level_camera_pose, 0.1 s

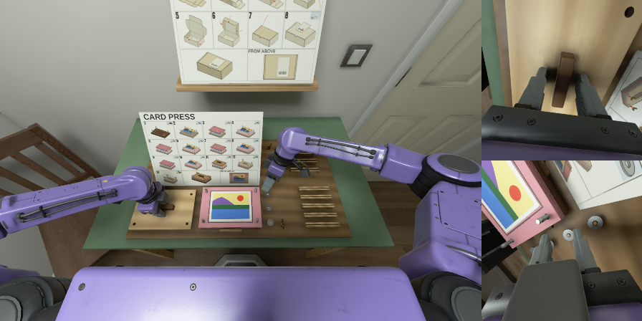R 100 625 295, -27 92 -27, 37 36 86, 34. L -287 656 217, 0 100 0, -1 0 100, 44. Base. Head 0 57. Camera 703, 0 84 54, 100 0 0
R525656324473592473537536586034 L428664304500600500499500600044 B500500500 E500500

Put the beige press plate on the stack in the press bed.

R526657330488599490514512598034
